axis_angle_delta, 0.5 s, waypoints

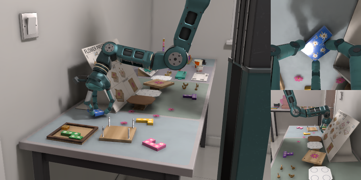R 477 -18 30, 2 0 -100, -62 -79 -1, 47, tips 0 -32 152, 26 15 152, -28 16 152. Base. Camera 342 1133 449, -1 -96 -28, -100 1 1

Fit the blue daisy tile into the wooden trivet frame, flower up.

position: 1.3 1.8 4.1; rotation: -0.12 -0.70 0.71 25.0; gripper: 3.2; thumb: 0.0 1.3 -0.5; index: -1.5 -0.9 -0.7; middle: 1.7 -1.0 -0.7
base: 0.0 0.0 0.0
